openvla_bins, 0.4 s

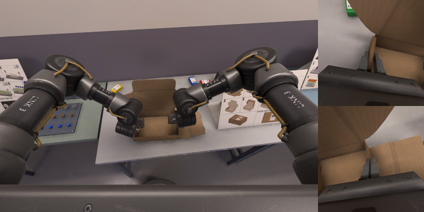R 96 71 727, -3 12 99, 100 -4 3, 2. L -128 82 732, -1 0 100, 100 -6 1, 17. Base. Head 0 54. Camera 687, 0 -58 -81

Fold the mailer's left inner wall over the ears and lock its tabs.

128 128 128 128 128 128 0 136 127 128 128 128 128 24 128 128 128 128 128
